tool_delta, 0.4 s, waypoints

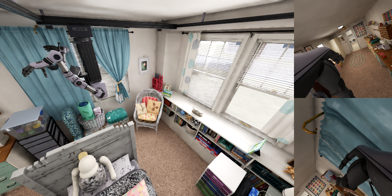R -1361 133 1462, -65 -1 -76, -75 -14 65, 52, tips 15 26 125, 22 62 125, 5 125 120, -11 54 122, -30 56 110. L -907 272 775, -41 89 -19, 57 41 72, 96, tips 15 12 123, 26 -105 124, 5 -106 125, -16 -106 122, -40 -102 103. Base. Camera 1318, 0 54 84, 100 0 0

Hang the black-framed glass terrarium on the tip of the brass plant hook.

R495472434500519500503t500500500i500500500m500506498r500500501l500500500 L500500500 B500500500
